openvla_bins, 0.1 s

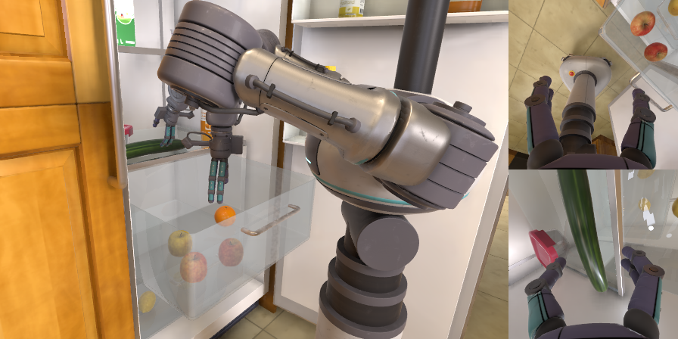R -266 -101 915, -53 60 60, 48 79 -37, 61, tips 0 -36 96, 8 36 97, -8 36 97. L -62 34 597, -4 95 30, 8 -30 95, 83, tips 0 50 96, 8 -49 97, -8 -49 97. Camera 1003, 4 -95 -30

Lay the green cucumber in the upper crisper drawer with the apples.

122 131 131 133 122 128 187 128 128 128 128 128 128 128 128 128 128 128 128 128 128 128 255 128 128 128 128 128 128 128 128 128
